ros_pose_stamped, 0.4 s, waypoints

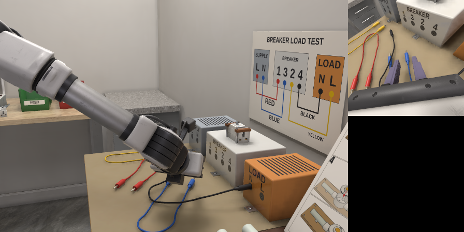R 706 -442 61, 68 45 -58, 55 -84 0, 30. Camera 213 -1001 401, 61 75 -25, 78 -63 -1
pose: {position: {x: 0.7055, y: -0.4420, z: 0.0608}, orientation: {x: -0.851, y: -0.254, z: -0.439, w: 0.133}}
gripper: {position: 0.0297}

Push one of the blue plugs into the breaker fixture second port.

pose: {position: {x: 0.7397, y: -0.4184, z: 0.0194}, orientation: {x: -0.851, y: -0.254, z: -0.440, w: 0.133}}
